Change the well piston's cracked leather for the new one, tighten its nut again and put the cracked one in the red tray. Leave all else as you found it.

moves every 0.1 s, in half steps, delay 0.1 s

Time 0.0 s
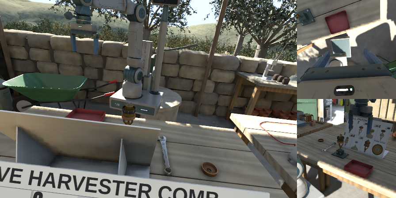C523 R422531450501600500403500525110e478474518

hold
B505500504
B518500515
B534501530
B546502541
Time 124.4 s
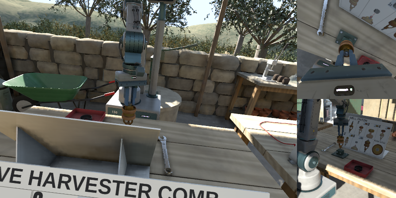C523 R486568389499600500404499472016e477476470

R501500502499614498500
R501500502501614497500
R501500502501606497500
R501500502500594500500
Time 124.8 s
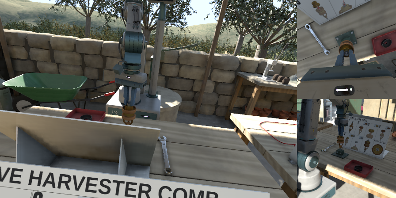C523 R486568389500600500414500551016e478476470

R501500502500582500500
R501500502499572498500
R501500502499562498500
R501500502499554498500
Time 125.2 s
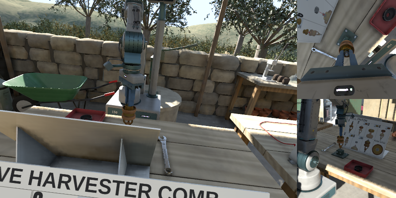C523 R486568389500600500448500585016e478476470

R501500502500548500500
R501500502500546500500
R503500501500546500500
R503500501500546500500
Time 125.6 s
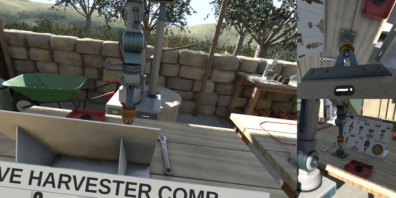C523 R486568389500600500481500598016e478476471

R503500501499546498500
R503500501499546498500
R500500500500488500500
hold
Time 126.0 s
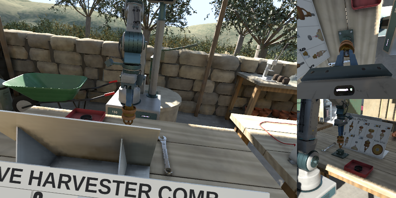C523 R486568389500600500510500599017e479476471

hold
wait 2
R500500500500498500515
R500500500500498500514
hold
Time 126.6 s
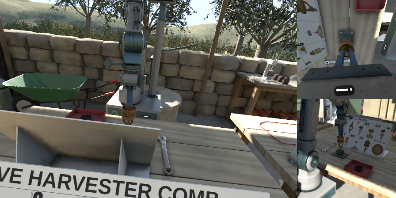C523 R486568389500600500498500600028e479476471

hold
R500496500
R500484500
R504472500
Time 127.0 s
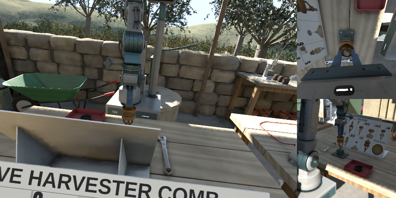C523 R486567389500600500497500600030e479476471

R516464496500494500500
R537464490500484500500
R565478481501466502500
R589492476501444502500
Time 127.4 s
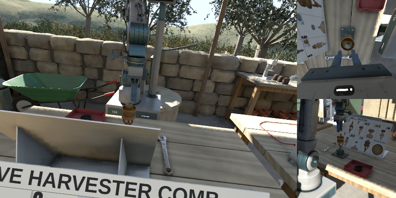C523 R494560387500600500484500599030e480476470

R602500471500424500500
R607504471500412500500
R605514472500406500500
R593532474500406500514
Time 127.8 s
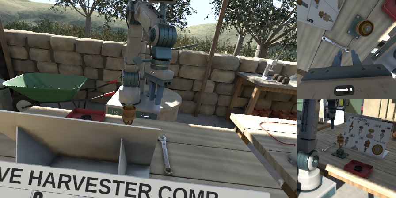C523 R516561381499600500430499572030e485480460

R569560479500410500500
R544584487500416500500
R521602494500422500500
R506610498499434498500
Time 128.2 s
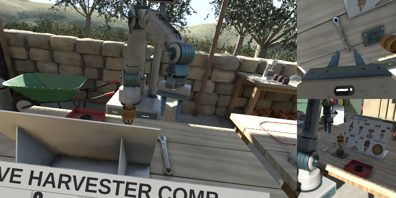C523 R526574379499600500403499524044e487484452

R497612499499458498500
R497606499500482500500
R500588500500494500500
R500566500
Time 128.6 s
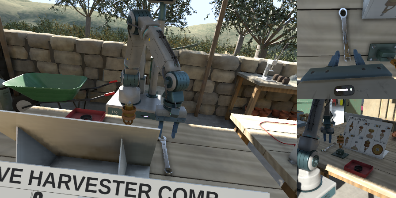C523 R526597378500600500400500497044e488489442

R498542501
R500524500
hold
hold
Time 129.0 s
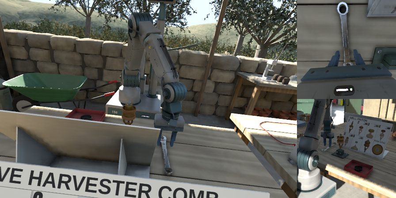C523 R527606378500600500400500497044e490493437

hold
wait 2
R501510502
R503520501
R502524499
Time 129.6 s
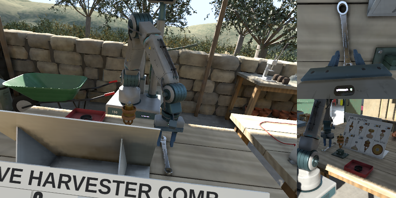C523 R527607379500600500400500497044e490493436

R500520500
R498514501
R500508500
hold
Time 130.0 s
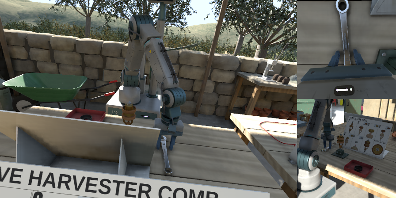C523 R527611378500600500400500497044e491495435

hold
R500500500500500500460
R500500500500500500460
R500500500500500500461
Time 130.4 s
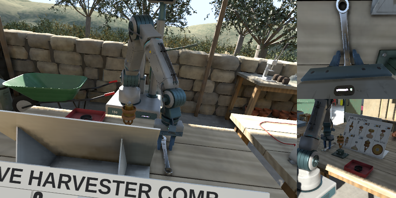C523 R527611378500600500400500497023e491495434

hold
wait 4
R500488500
R500472500
R498442501
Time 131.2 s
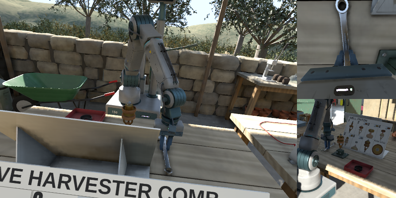C523 R527609378500600500400500497018e490494436

R496416501500496500500
R495400504500472500500
R491398506500444500500
R488406507500428500500
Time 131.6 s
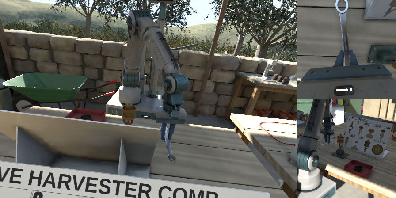C523 R526592379500600500401500483018e486487445

R486414508500422500500
R486424508501418502500e470484529
R482426509501418502500
R475428512500420500500
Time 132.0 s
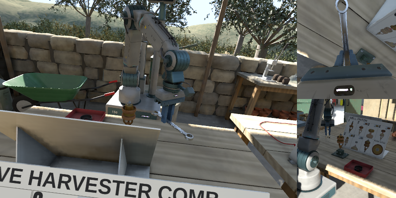C523 R524576380500600500422500438018e482484450

R469432519500424500500
R458456523500436500500
R452484525500452500500
R456512519500474500500
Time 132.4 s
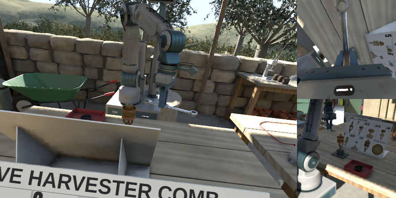C523 R517563384500600500465500406018e477480458

R465528509500490500500
R475526501
R480514499
R489502500
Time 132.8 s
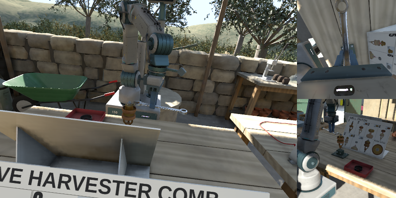C523 R509567386500600500477500403018e475479462

R496500501
hold
hold
hold
hold
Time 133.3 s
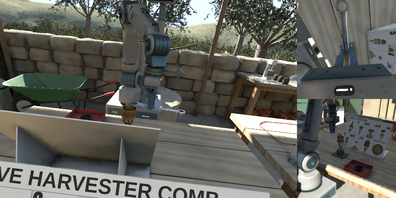C523 R508568386500600500477500403018e475479462

hold
R499500498
R496500495500504500500
R491500495500506500500
R488498498
R487498501
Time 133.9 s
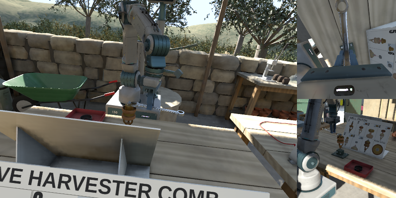C523 R507568386501600500474500403018e475479462

R487498501
R489500500
R487500501
R487500501
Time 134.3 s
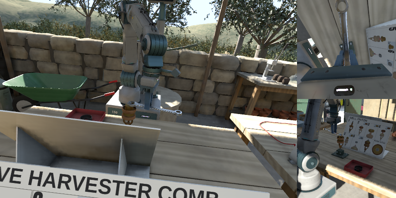C523 R504568386500600500474500403018e474479463

R489498500
R494498500
hold
hold
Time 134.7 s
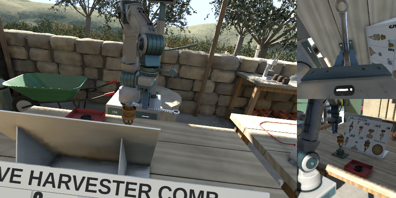C523 R503568386500600500474500403018e474479463

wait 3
R499500496500504500500
R495500493500512500500
R494500491500518500500
R494500490500520500500
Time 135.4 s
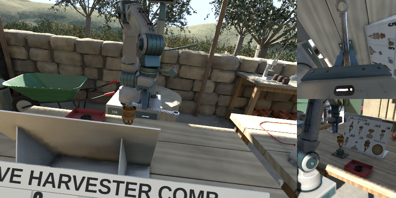C523 R502568385500600500467500405018e474479462

R493498488498522501500
R493498488498522501500
R493498488498522501500
R490498487500524500500
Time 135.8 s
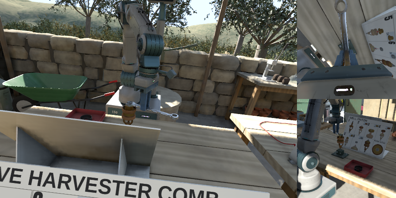C523 R502568383500600500455500411018e474479460

R490498487500524500500
R490500487498524501500
R490498487498524501500
R489498487498524501500
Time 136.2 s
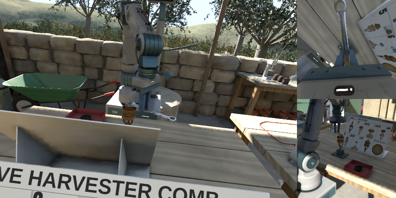C523 R501568381500600500442500419018e474480459

R489498487500526500500
R489498487500526500500
R487498488498526501500
R485498484498526501500
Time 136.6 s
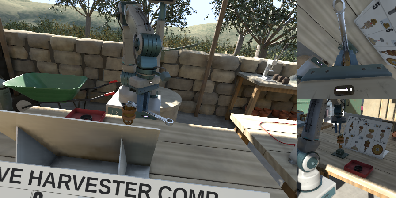C523 R500568379501600501432501426019e474481458

R482498481498528501500
R497500497500498500500
hold
hold
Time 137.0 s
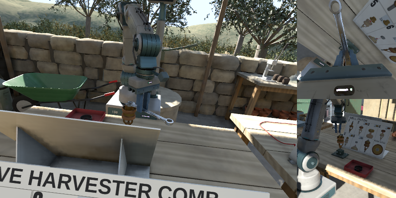C523 R500568379501600502431502428020e474481457

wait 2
R497500497
hold
R497500499496494501500
R499498503494482502500
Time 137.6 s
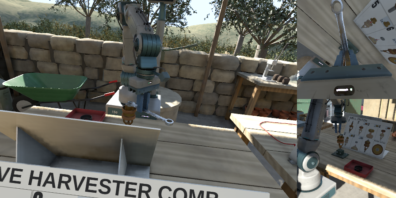C523 R500568379501600501433501426019e474481457

R504498500496484501500
R514498497499492503500
R522496491
R528494489500500500500
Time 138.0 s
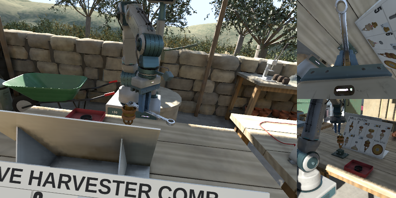C523 R502568379499600500438499421018e474481457

R529482491499508498500
R529468493499516498500
R537470496500524500500
R545488499500530500500
